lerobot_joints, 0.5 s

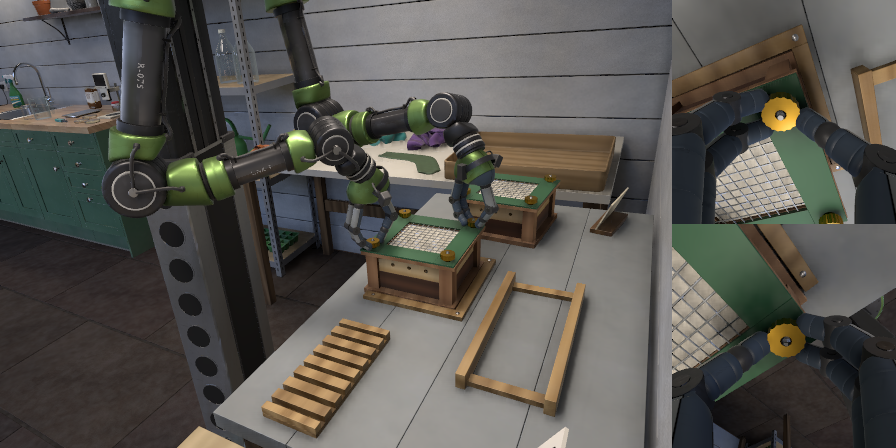R joints -31 -25 124 10 -60 165, 322 -60 121, 0 0 -100, -72 -69 -1, 16, tips 0 -17 144, 12 17 146, -12 15 145. L joints -18 3 99 16 -66 156, 517 49 121, -1 0 -100, 76 -65 -1, 16, tips 0 16 143, 12 -19 146, -12 -14 145. Torso joints 788. Base. Camera 564 -938 565, -31 86 -40, 95 30 -10
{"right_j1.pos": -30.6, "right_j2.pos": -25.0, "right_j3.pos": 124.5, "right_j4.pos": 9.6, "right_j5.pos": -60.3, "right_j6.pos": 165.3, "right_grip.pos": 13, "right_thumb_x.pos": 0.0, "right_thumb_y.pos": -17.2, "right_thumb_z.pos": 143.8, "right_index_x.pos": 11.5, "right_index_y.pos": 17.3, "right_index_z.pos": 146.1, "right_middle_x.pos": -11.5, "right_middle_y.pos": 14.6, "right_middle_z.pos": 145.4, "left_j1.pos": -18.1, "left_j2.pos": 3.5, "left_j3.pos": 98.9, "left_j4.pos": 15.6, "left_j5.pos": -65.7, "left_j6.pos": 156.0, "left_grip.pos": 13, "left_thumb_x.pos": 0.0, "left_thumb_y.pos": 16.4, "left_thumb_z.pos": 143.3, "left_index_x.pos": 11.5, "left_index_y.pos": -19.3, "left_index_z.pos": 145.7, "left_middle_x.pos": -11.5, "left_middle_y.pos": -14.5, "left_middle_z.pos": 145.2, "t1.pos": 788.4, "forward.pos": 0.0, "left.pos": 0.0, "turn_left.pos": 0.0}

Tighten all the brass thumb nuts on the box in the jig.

{"right_j1.pos": -27.0, "right_j2.pos": -24.0, "right_j3.pos": 124.2, "right_j4.pos": 19.7, "right_j5.pos": -65.0, "right_j6.pos": 149.1, "right_grip.pos": 18, "right_thumb_x.pos": 0.0, "right_thumb_y.pos": -21.1, "right_thumb_z.pos": 144.5, "right_index_x.pos": 11.5, "right_index_y.pos": 21.1, "right_index_z.pos": 146.4, "right_middle_x.pos": -11.5, "right_middle_y.pos": 18.3, "right_middle_z.pos": 145.6, "left_j1.pos": -17.2, "left_j2.pos": 3.8, "left_j3.pos": 98.8, "left_j4.pos": 18.7, "left_j5.pos": -66.9, "left_j6.pos": 151.4, "left_grip.pos": 18, "left_thumb_x.pos": 0.0, "left_thumb_y.pos": 20.7, "left_thumb_z.pos": 143.9, "left_index_x.pos": 11.5, "left_index_y.pos": -23.5, "left_index_z.pos": 146.0, "left_middle_x.pos": -11.5, "left_middle_y.pos": -18.8, "left_middle_z.pos": 145.9, "t1.pos": 788.4, "forward.pos": 0.1, "left.pos": 0.0, "turn_left.pos": 0.0}
